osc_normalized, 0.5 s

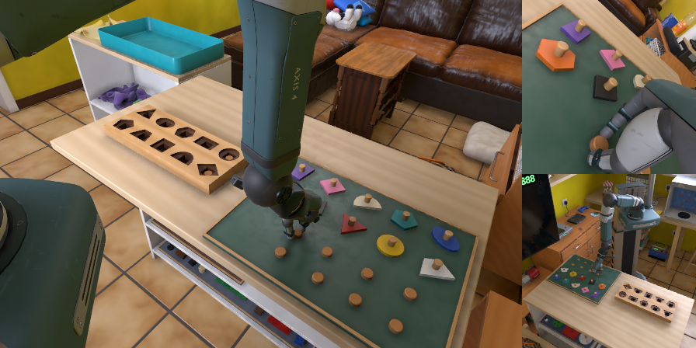R 295 -400 24, 0 0 -100, 48 -88 0, 9, tips 15 29 125, 15 62 126, 7 44 74. Base. Camera -133 -208 559, 74 -18 -64, -20 -98 5

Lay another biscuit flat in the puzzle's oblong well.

[0.042, 0.028, 0.159, -0.001, 0.002, 0.026, 0.89, 0.000, 0.000, 0.000, 0.000, 0.000, 0.000, 0.000, 0.001, -0.021, 0.000, 0.000, 0.000]
